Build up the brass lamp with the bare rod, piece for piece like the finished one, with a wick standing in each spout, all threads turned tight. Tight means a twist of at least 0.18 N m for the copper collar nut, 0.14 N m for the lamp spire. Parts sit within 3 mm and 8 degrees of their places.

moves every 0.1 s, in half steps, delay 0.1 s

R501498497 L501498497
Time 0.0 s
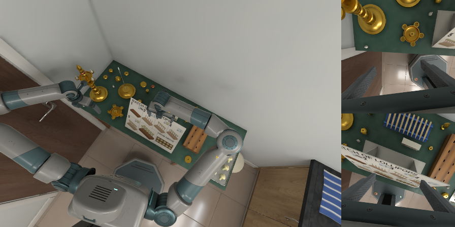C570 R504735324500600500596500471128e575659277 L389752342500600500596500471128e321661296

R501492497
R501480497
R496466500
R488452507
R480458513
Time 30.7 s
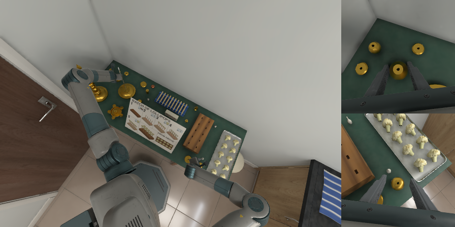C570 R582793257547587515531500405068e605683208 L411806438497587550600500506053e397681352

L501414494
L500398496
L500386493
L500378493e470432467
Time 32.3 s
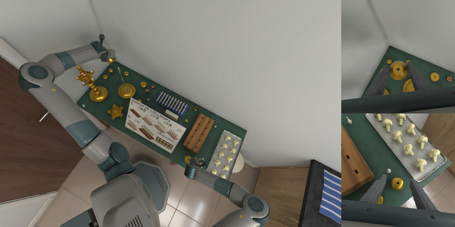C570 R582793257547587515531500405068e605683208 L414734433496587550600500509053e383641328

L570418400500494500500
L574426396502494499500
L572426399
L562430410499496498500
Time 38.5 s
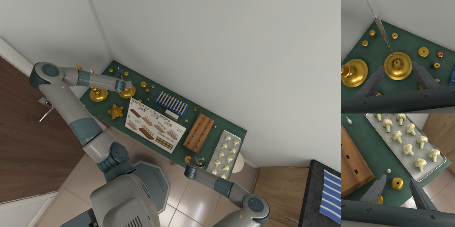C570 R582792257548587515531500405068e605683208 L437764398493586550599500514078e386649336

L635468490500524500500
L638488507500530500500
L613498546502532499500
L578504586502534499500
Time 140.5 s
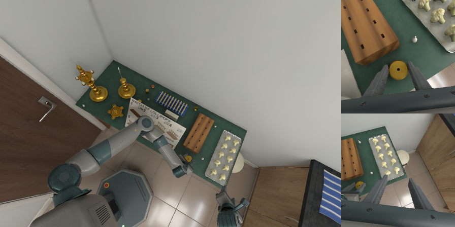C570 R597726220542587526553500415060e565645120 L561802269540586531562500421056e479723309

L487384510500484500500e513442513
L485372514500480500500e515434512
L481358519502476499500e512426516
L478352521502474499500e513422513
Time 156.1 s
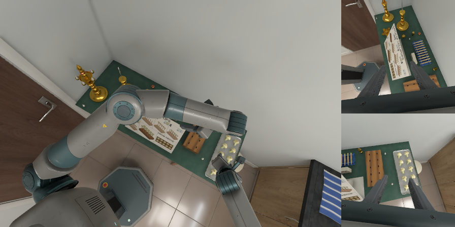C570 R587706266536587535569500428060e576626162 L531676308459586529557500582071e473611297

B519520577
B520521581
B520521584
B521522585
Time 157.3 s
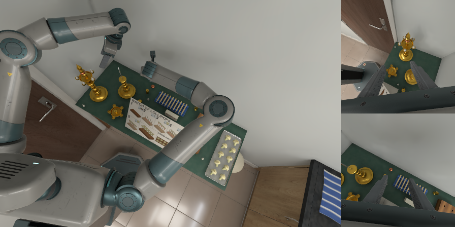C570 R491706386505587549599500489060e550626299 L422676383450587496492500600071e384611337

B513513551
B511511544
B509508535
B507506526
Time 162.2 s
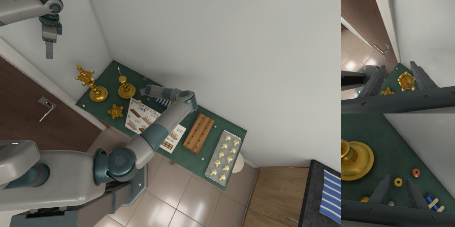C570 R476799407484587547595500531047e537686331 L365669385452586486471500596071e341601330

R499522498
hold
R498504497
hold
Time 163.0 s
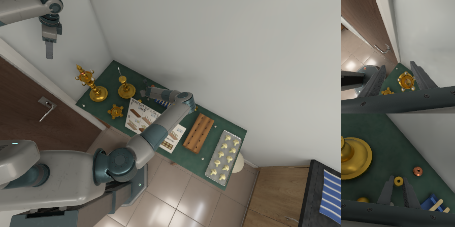C570 R476803407485586548595500531024e535690331 L365669385452586486471500596071e341601330

hold
hold
hold
R499490498 L501508494500504500470
R498480497 L506522491499508498500
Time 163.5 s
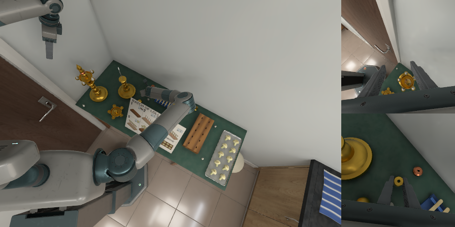C570 R476803407484587547595500531024e535690331 L365669385452586486471500596071e341601330

R498458497 L519550486501516497500
R498436497 L530576479501522494500
R493406497 L540602473501532494500e496524517
R492382498e519422500 L546618472500538493500e499530522
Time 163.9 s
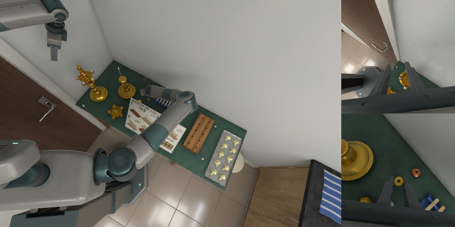C570 R476797407484587548595500531024e537687331 L368677383452587490480500598041e340602331

R486364497e518412498 L552628470502544492500e503536524
R482354497e515408498 L555632471501548490500e505542527
R477350498e511408498 L556632468500550488500
R475348497 L556630468498550489500
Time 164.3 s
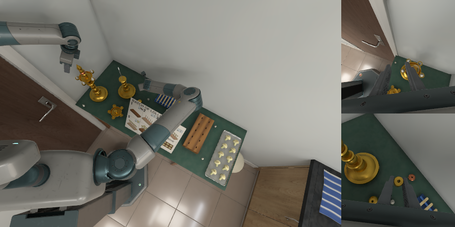C570 R474777407484586548595500531024e541674329 L376697379454589502503500600041e340606334

R468348498499496498500 L554626469498550489500
R461348498500494500500 L554626469498550489500
R447354498500490500500 L554624469496552490500
R432360500500486500500 L554622469496552490500e523566533
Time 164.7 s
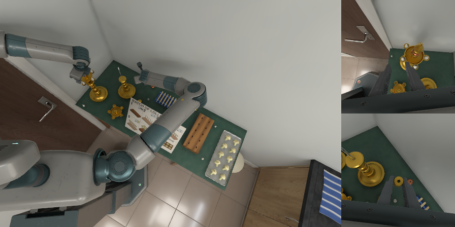C570 R470754407484586547595500533024e542661328 L385717375460591512530500595041e341614338

R413372500500482500500 L554622469496552490500e526566531
R400380501500480500500 L554622469496550490500
R394388499500480500500e442432536 L554622469495550491500
R392394501500480500500 L556622468495550491500
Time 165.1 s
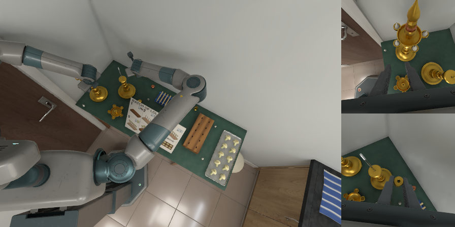C570 R457734407479587546591500541024e539650330 L394736371469593520555500584041e345624343

R398400499500482500500 L555624466493552493500
R405408498500482500500 L558626464493552493500e535592526
R410416499500484500500 L560630463493552493500e526612526
R416426498500486500500 L560630463493550493500e522628524
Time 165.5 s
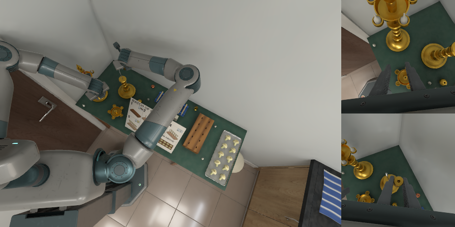C570 R442719407475587543587500550024e530640335 L402756367478595524575501566041e350637348

R436454499 L560632463494548494500e517634520
R458486497500494500500 L555632464494546494500e511650514
R477504498e486504511 L548630468495542496500e511642507
L542622472495536496500
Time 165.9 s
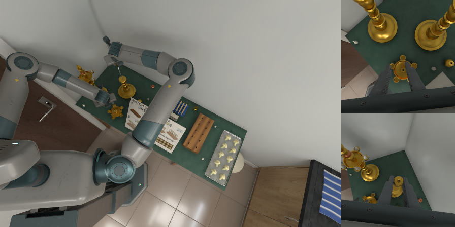C570 R432713408473587542584500554024e523635338 L412777361487596525590501544041e354656351

L528598480498526497500e502608496
L513572487e490590495
L503542493e485566495
hold
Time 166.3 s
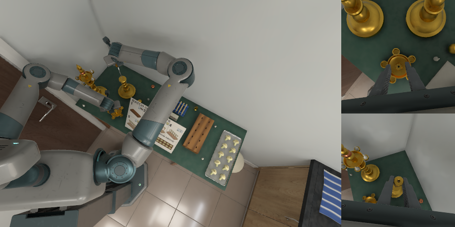C570 R432714408473587542584500555024e522635339 L416792359491597525595500531041e355674351

hold
hold
R501496497
hold
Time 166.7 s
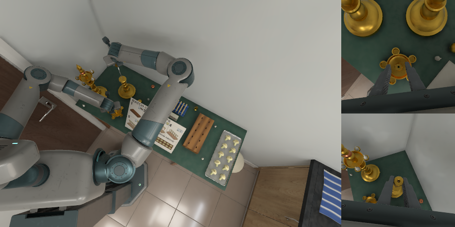C570 R432714408473587542584500555024e522635339 L416794359492597525595500531041e354679351

R498498497
R499504498
R499512498
R502524499
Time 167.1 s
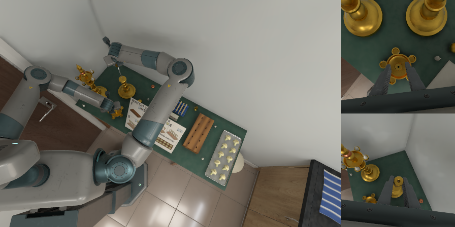C570 R432714408473587542584500555024e522636339 L416794359492597525595500531041e353679351

R502534499
R501542497
R498550497
R498570497
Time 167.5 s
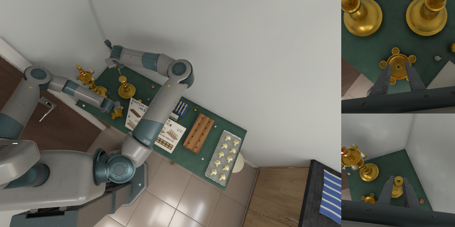C570 R432720408473587542584500555024e522638340 L416794359492597525595500531041e353679351

R498592497
R498614497e486564523
R498622497
R498614497
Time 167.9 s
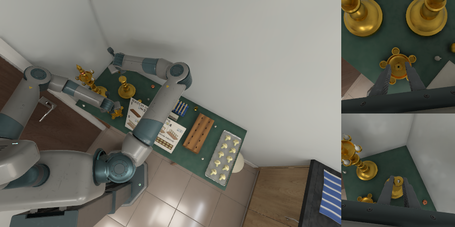C570 R432735408473587542584500555024e522646342 L416794359492597525595500531041e353679351

R498596497
R498570497
R498550497
R498530497
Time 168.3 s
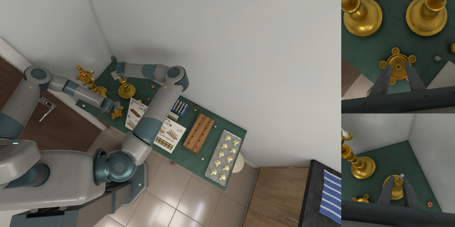C570 R432750408473587542584500555024e520655344 L416794359492597525595500531041e353679351

R498518497500500500515
hold
hold
hold
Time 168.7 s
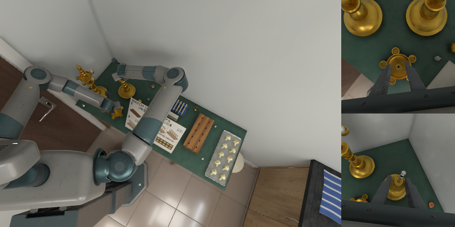C570 R432753408473587542584500555039e520658345 L416794359492597525595500531041e353679351

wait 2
R501492494 L497490499506504501500
R504484491 L497480499511508503500
R507472484 L497466499522514505500
R509464480 L499458498530520507500e514486501
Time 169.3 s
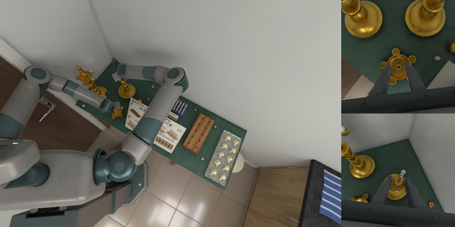C570 R433752407473587542584500555039e520658345 L416793359492596528596500529041e354678351

R510458478 L498474501536524509500e512516497
R511454477 L498498501536524509500e507548493
R511454477502504499500 L498520501526518505500e501566490
R512456478500510500500 L498528501e489564490
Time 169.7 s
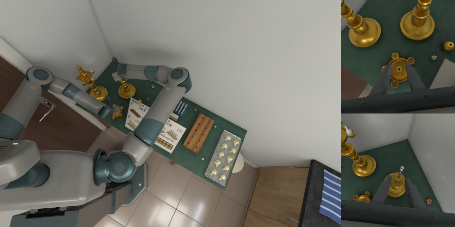C570 R435746404473587542584500555039e523655343 L416789359492589545599500517041e356679351

R513454480500518500500 L498524501
R513454480500524500521
R513454483500530500500
R514454484500536500500 L500500496
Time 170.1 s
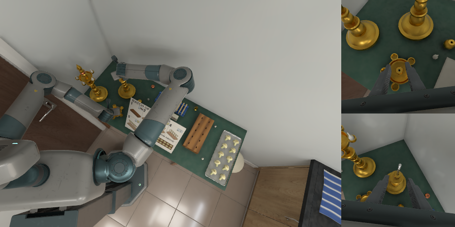C570 R437739401477587544589500546060e526651340 L416793360493587549599500514041e355687349

R510452487500542500500e483472506
R510450489499546498500e470466512
R509448492501548497500
R507448493501550497500
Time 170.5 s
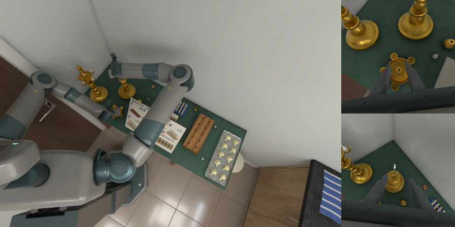C570 R439732400487587548597500526060e524647340 L416793359493587550599500514041e355687349

R509448495500552500500
R506448494500552500500
R509448495500552500500
R506448494500552500500
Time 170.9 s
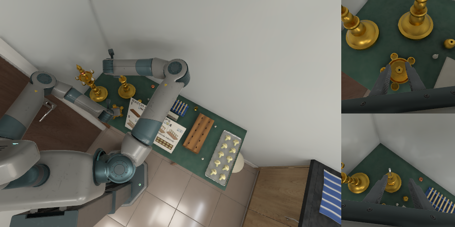C570 R441724399501587550600500498060e519642342 L416793359493587550599500514041e355687349

R506450494502552499500
R506450494502552499500
R505452492499552498500e446466515
R505450492499552498500
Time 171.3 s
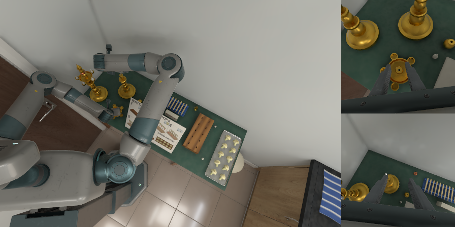C570 R442717399514586548596500471060e512637345 L416793359493587550599500514041e355687349

R505452490500554500500
R504452488502554499500
R504454483500552500500
R503456482500552500500
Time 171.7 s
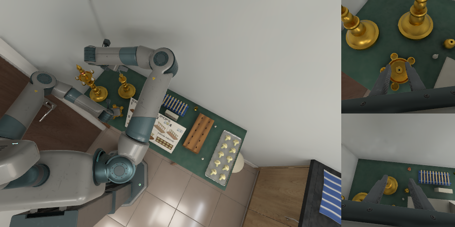C570 R443710398527587542583500445060e505631346 L416793359493587550599500514041e355687349

R501456476500552500500
R502458473500552500500
R499460468499552498500
R500464465499552498500
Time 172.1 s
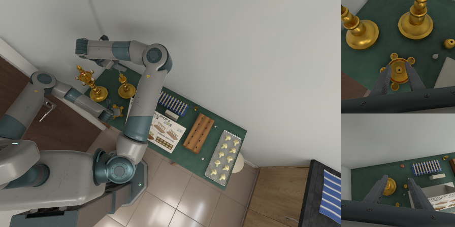C570 R444703395537587532565501424060e498628347 L416793359493587550599500514041e355687349

R498468462501552497500e454472502
R498472459502552499500e454456493
R498476454502554499500e455458492
R497478453500554500500e465468493
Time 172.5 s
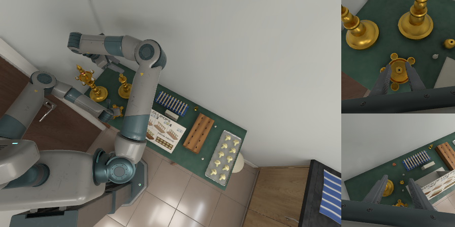C570 R444699389546587521541500409060e492623347 L416793360493587550599500514041e355687349

R496482451500554500500e461464491
R497484450500552500500e466466490
R496488448500552500500e470472493
R495490447500552500500
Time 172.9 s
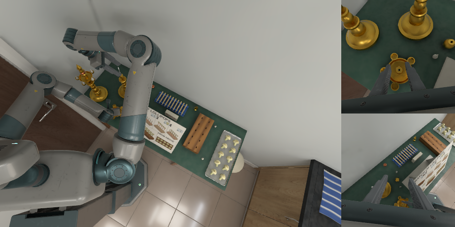C570 R444696382550587507513500401060e486617345 L416793359493587550599500514041e355687349

R495494447500552500500
R494496448500552500500
R494496448500552500500
R495498449500550500500
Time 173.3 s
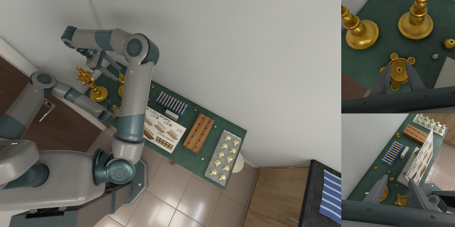C570 R443695374549587493485501401060e484614344 L416793359493587550599500514041e355687349

R496498463500538500500
hold
R498498489
R499498494
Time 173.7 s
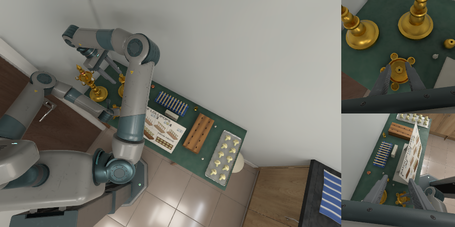C570 R443695369547587484466501406060e485614344 L416793359493587550599500514041e355687349

hold
hold
hold
hold
L500498500
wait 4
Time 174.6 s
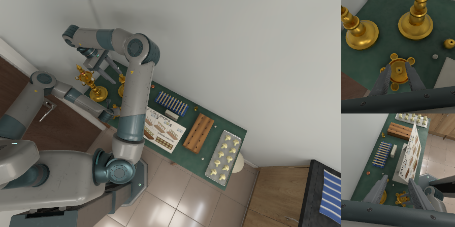C570 R443695369547587483466501406060e485614344 L416793360493587549599500514041e355687349

R501498483500516500500
R502498468500532500500
R506498461500546500500e516498495
R511498460500550500500
R519498470500552500500
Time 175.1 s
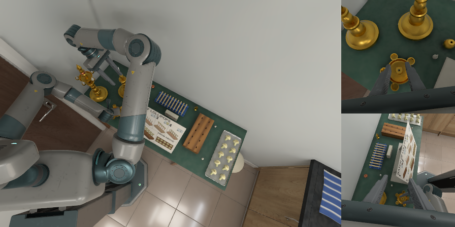C570 R443696366544587478454501411060e486614344 L416793360493587550599500514041e355687349

R523498481500552500500
R528498492498552501500
R528498504498552501500
R527498514500552500500
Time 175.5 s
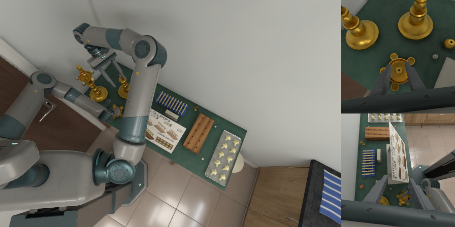C570 R446695362536587466431500427060e492614342 L416793360493587550599500514041e355687349

R526498519500554500500
R524498523500554500500e525514499
R525502525500552500500
R523504526500552500500
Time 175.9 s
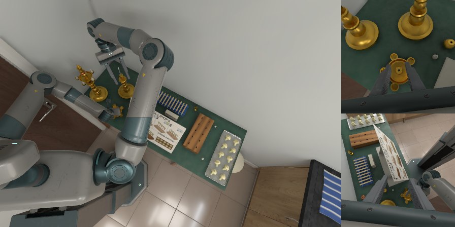C570 R451696365525587457413500450060e498616342 L416793360493587550599500514041e355687349

R521508527502552499500
R520514528502552499500
R518518526500552500500
R517524525500552500500
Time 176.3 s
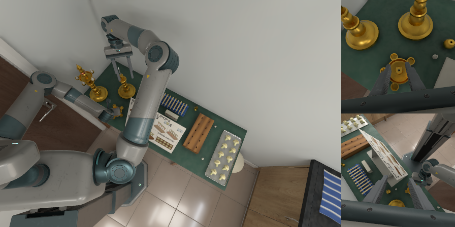C570 R455697370512587452403500476060e503618341 L416793360493587550599500514041e355687349

R515528524500552500500
R514534522500552500500e540546504
R513538520500552500500e542548503
R509542518500552500500e545552501
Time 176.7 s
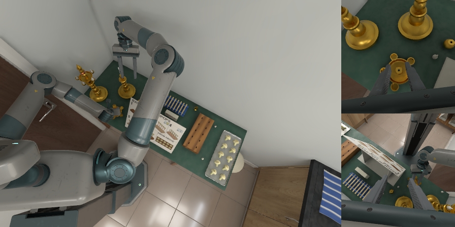C570 R457701374498587450400500504060e509622341 L416793360493587550599500514041e355687349

R508546516502552499500e548556498
R505548516502554499500e547552497
R504552514502552499500
R504560514500544500500
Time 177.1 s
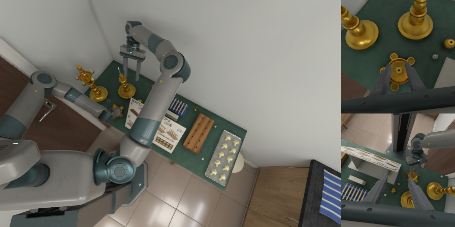C570 R459708377484587453405500532060e517630340 L416793360493587550599500514041e355687349

R505570511500534500500e527554502
R505588511500522500500e519574512
R506604510
R507624507
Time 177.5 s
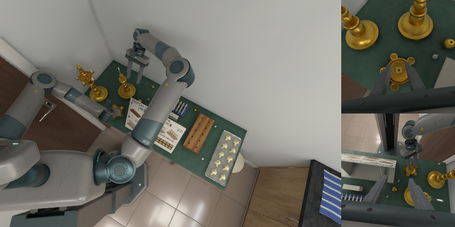C570 R460719380475587457414500551060e522638340 L416793360493587550599500514041e355687349

R505636504
R503644501
R499646498
R498646497
